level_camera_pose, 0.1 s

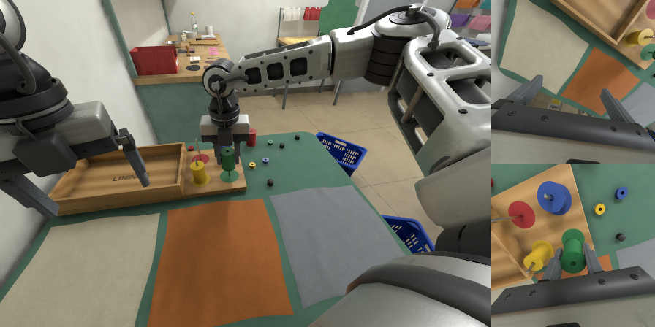R -47 327 380, 0 100 0, 100 0 6, 36. L -216 214 175, 0 100 0, 88 0 47, 110. Base. Head -28 42. Camera 409, 0 67 74, 100 0 0
R488582345500600500600500506036 L446554294500600500588500547110 B500500500 E500500

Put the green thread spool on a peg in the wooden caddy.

R488583345500600500600500506027 E501501
